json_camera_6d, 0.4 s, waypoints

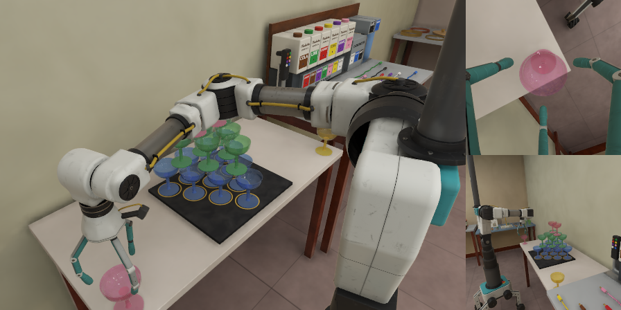R -266 275 734, 0 84 55, -22 53 -82, 113, tips 0 -63 200, 54 32 200, -54 31 200. Base. Camera 771, 0 -84 -55
{"arm": {"position": [-0.266, 0.275, 0.734], "rotation": [0.976, 0.120, -0.180, -0.216, 0.533, -0.818], "gripper": 0.113, "thumb": [0.000, -0.063, 0.200], "index": [0.054, 0.032, 0.200], "middle": [-0.054, 0.031, 0.200]}, "base": [0.000, 0.000, 0.000]}

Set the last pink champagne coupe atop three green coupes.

{"arm": {"position": [-0.266, 0.296, 0.749], "rotation": [0.976, 0.122, -0.179, -0.216, 0.533, -0.818], "gripper": 0.115, "thumb": [0.000, -0.064, 0.199], "index": [0.055, 0.032, 0.199], "middle": [-0.055, 0.032, 0.200]}, "base": [0.000, 0.000, 0.000]}
